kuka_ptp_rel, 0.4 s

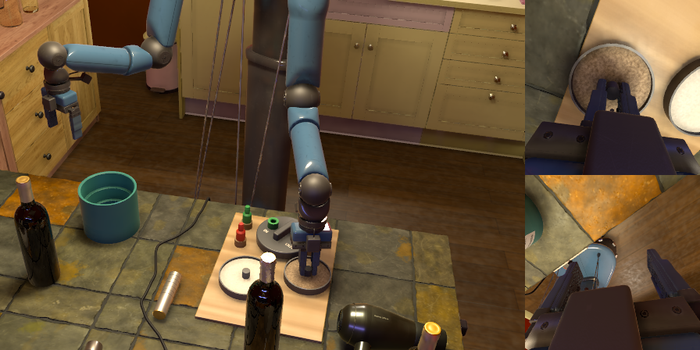R joints 16 8 100 0 -108 -16, 465 -326 186, 0 0 -100, 0 -100 0, 94. L joints 38 2 81 0 -73 0, 394 463 43, 14 11 -99, 62 -78 0, 19. Torso joints 795. Base. Camera 1361 918 1072, -69 -43 -58, -56 82 5

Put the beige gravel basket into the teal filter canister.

L: PTP_REL {A1 0.21, A2 0.11, A3 2.10, A4 0.26, A5 -2.20, A6 -1.26}
L: GRIP(0.0)
